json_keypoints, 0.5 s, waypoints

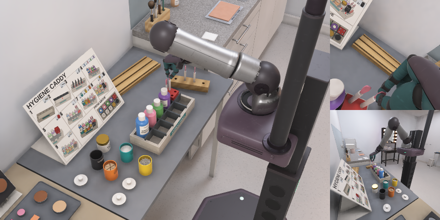R 501 -167 161, 13 1 -99, 99 -12 13, 0, tips 16 39 124, 17 51 126, 7 45 62, -10 43 56, -22 42 51. Base. Camera -170 1067 1357, 35 -61 -71, -87 -49 0
{"arm": {"points": [486.0, -167.9, 279.6, 491.5, -166.1, 159.3, 511.2, -168.4, 161.8], "thumb": [15.6, 38.6, 123.8], "index": [16.6, 51.2, 125.6], "middle": [6.7, 44.6, 62.5], "ring": [-10.3, 42.7, 56.2], "little": [-22.0, 41.9, 51.1]}, "base": [0.0, 0.0, 0.000]}

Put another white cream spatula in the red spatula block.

{"arm": {"points": [486.2, -167.8, 276.4, 491.7, -166.0, 156.1, 511.4, -168.3, 158.6], "thumb": [15.5, 40.6, 122.8], "index": [17.2, 49.0, 124.3], "middle": [6.7, 44.6, 62.4], "ring": [-9.7, 41.5, 56.6], "little": [-21.3, 41.0, 51.8]}, "base": [0.2, 0.0, 0.000]}
